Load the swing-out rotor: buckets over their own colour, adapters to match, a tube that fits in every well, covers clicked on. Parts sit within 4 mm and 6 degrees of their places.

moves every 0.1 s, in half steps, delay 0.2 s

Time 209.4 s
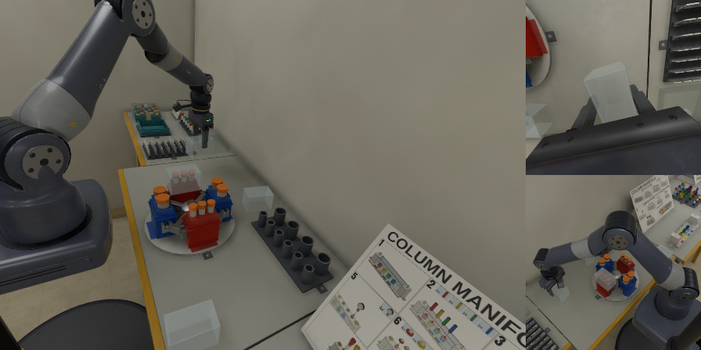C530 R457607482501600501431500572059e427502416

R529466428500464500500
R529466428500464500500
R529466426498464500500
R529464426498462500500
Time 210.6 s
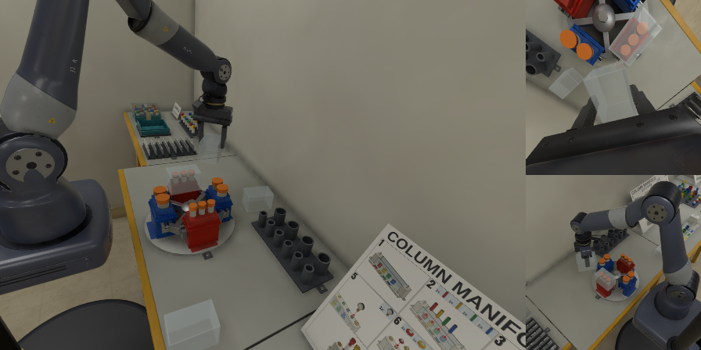C530 R475587440500600501400500502059e426484386

R528476430498464500500
R526480440498466500500
R518488455500468500500
R513494467500468498500
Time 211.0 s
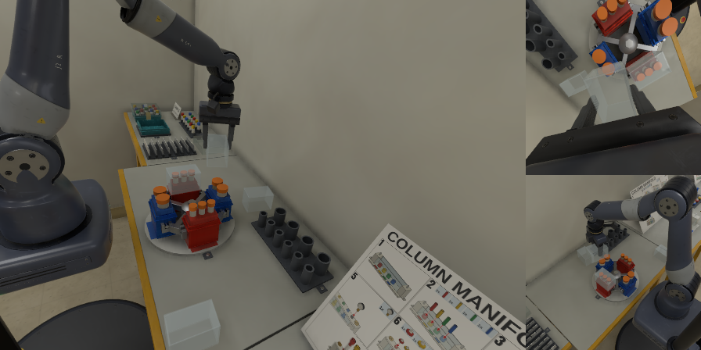C530 R482581422500600501404500472059e424481377

R511500473500470498500
R506518482500480500500
R503542490500488500500
R500572496
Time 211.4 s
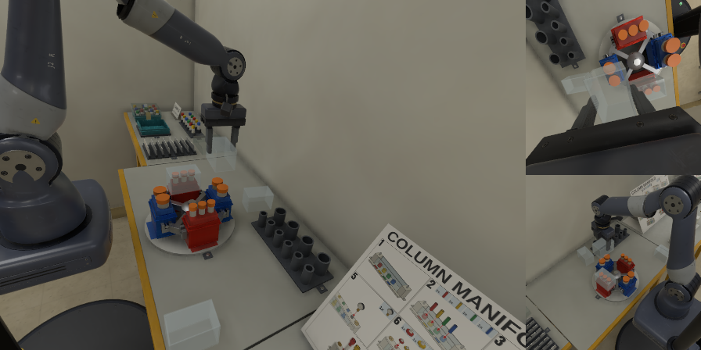C530 R485581416500600501413501452059e424481375

R498592498
R498586498
R498566498
R498540498
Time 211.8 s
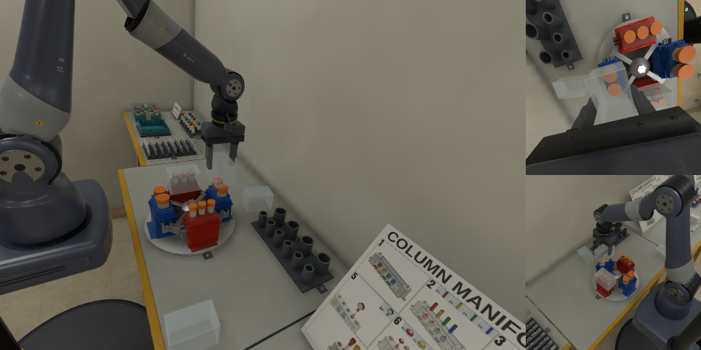C530 R485597415500600501414500449059e432485380

R500520500
hold
R498500498
R498498498
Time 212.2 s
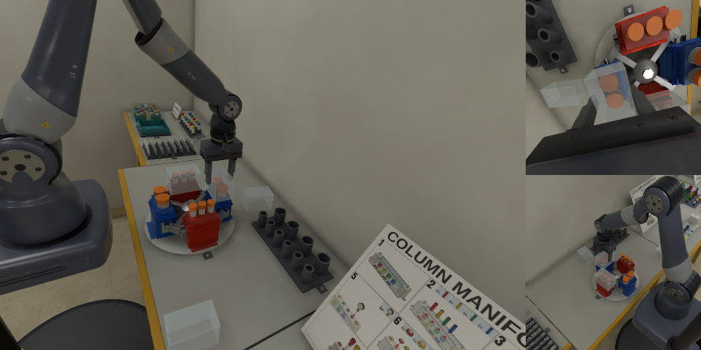C530 R486605415500600501414501449059e435487382

hold
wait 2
R500502498
R502506500
R500510500
